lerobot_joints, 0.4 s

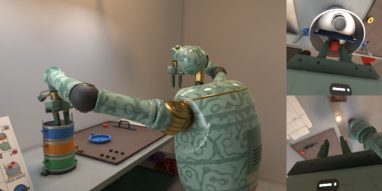R joints 149 59 -102 94 -129 153 64, 463 -355 308, -1 0 -100, -100 -1 1, 36. L joints 136 60 -112 80 -119 132 -20, 519 423 184, -14 -5 -99, 16 -99 3, 35. Torso joints 202. Base. Camera -361 972 462, 63 -76 -14, -77 -64 1
{"right_j1.pos": 149.4, "right_j2.pos": 58.9, "right_j3.pos": -101.9, "right_j4.pos": 94.3, "right_j5.pos": -128.6, "right_j6.pos": 153.2, "right_j7.pos": 63.9, "right_grip.pos": 33, "left_j1.pos": 135.9, "left_j2.pos": 59.8, "left_j3.pos": -112.0, "left_j4.pos": 80.3, "left_j5.pos": -118.8, "left_j6.pos": 132.1, "left_j7.pos": -19.6, "left_grip.pos": 32, "t1.pos": 202.1, "forward.pos": 0.0, "left.pos": 0.0, "turn_left.pos": 0.0}

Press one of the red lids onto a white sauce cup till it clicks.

{"right_j1.pos": 149.6, "right_j2.pos": 58.8, "right_j3.pos": -102.0, "right_j4.pos": 94.3, "right_j5.pos": -128.7, "right_j6.pos": 153.3, "right_j7.pos": 63.8, "right_grip.pos": 33, "left_j1.pos": 136.1, "left_j2.pos": 59.9, "left_j3.pos": -112.1, "left_j4.pos": 80.5, "left_j5.pos": -118.8, "left_j6.pos": 132.2, "left_j7.pos": -19.5, "left_grip.pos": 44, "t1.pos": 201.8, "forward.pos": 0.0, "left.pos": -0.1, "turn_left.pos": 0.0}
